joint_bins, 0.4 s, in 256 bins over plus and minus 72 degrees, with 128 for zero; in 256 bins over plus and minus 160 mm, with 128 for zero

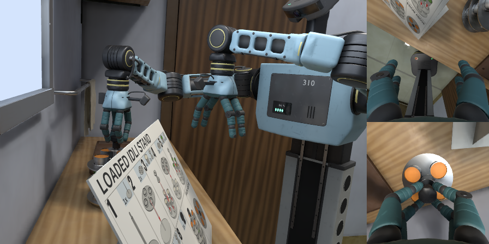R joints 78 40 -60 72 -106 108 168, 570 -287 186, 0 0 -100, 78 63 0, 16, tips 20 -16 130, 19 16 130, -19 14 130, -19 -14 129. L joints 104 6 -85 87 -76 97 -8, 408 -58 246, 0 0 -100, 0 -100 0, 112, tips 19 66 131, 19 -66 131, -19 -66 131, -19 66 131. Torso joints 667. Base. Camera 1002 455 386, -67 -72 -17, -74 67 7

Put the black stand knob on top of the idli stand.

128 128 128 128 128 128 128 59 128 126 128 128 130 128 128 131 128 128 125 128 128 128 128 128 128 128 128 255 128 128 128 128 128 128 128 128 128 128 128 128 128 128 128 128
